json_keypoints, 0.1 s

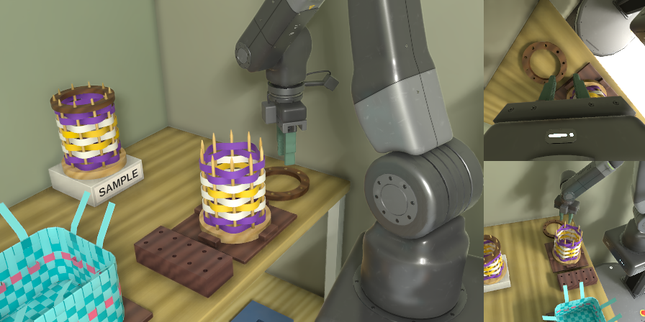R 354 -219 106, 0 0 -100, -64 77 1, 34. Camera -23 680 613, 41 -78 -47, -89 -45 -4
{"arm": {"points": [354.5, -219.5, 225.5, 371.4, -239.7, 105.4, 336.6, -198.4, 105.7]}}

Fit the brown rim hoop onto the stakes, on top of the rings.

{"arm": {"points": [350.5, -224.7, 181.1, 368.4, -243.9, 61.0, 331.5, -204.4, 61.3]}}
